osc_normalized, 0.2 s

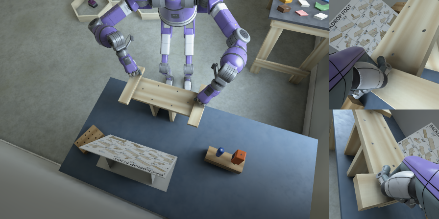R 515 -188 186, 0 -1 -100, 82 57 0, 0, tips 41 82 86, 20 43 64, 6 39 63, -10 38 59. L 661 200 181, 0 0 -100, -64 77 0, 0, tips 39 -81 85, 21 -43 64, 5 -40 64, -10 -38 59. Base. Camera 1165 132 1194, -40 -11 -91, -11 99 -8

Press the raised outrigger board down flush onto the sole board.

[-0.059, 0.020, -0.034, 0.000, 0.000, 0.000, 1.00, 0.000, 0.000, 0.000, 0.000, 0.000, 0.000, 0.000, 0.000, 0.000, 0.000, 0.000, 0.000, 0.000, 0.000, -0.018, 0.000, 0.000, 0.000, 1.00, 0.000, 0.000, 0.000, 0.000, 0.000, 0.000, 0.000, 0.000, 0.000, 0.000, 0.000, 0.000, 0.000, 0.000, 0.000]
